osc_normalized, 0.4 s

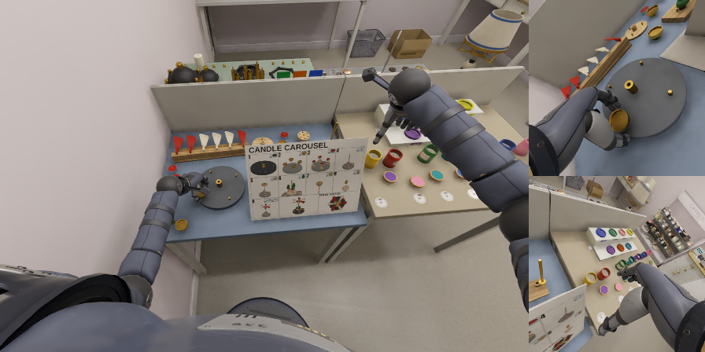R 664 -253 1108, 0 0 -100, 75 -66 0, 96, tips 15 -12 123, 21 106 124, 4 106 125, -13 107 122, -28 104 102. L 518 347 804, -1 -2 -100, -100 -3 1, 56, tips 15 -11 125, 24 -82 126, 6 -82 126, -10 -40 62, -22 -39 56. Base. Head 11 55. Camera 121 14 1576, 56 11 -82, 19 -98 0

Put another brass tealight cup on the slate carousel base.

[0.000, 0.000, 0.000, 0.000, 0.000, 0.000, -1.00, 0.000, 0.000, 0.000, 0.000, 0.000, 0.000, 0.000, 0.000, 0.000, 0.000, 0.000, 0.000, 0.000, 0.000, 0.000, -0.058, 0.011, 0.152, 0.014, 0.002, 0.000, -0.18, 0.000, 0.000, 0.000, 0.000, 0.000, 0.000, 0.000, 0.000, 0.000, 0.001, 0.000, 0.016, -0.002, 0.000, 0.009, 0.000, 0.000, 0.000, 0.000, 0.000]
